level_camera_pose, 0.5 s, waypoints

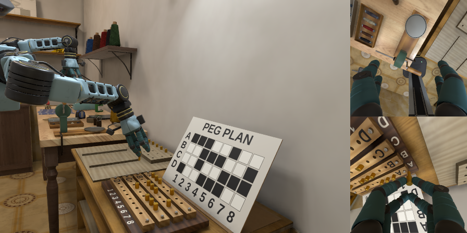R -108 262 853, 44 90 1, -1 -1 100, 7, tips 18 -10 130, 19 13 130, -19 6 129, -19 -5 129. L -572 43 1338, 0 100 0, 84 0 -55, 112, tips 19 66 131, 19 -66 131, -19 -66 131, -19 66 131. Base. Camera 383, 1 15 99, 100 -4 0
R473566463544590501499499600007t500500500i500500500m500500500r500500500 L357511585500600500584500445112t500500500i500500500m500500500r500500500 B500500500

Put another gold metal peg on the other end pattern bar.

R461569437543590491521500598000t500511495i500482492m500487493r500513493
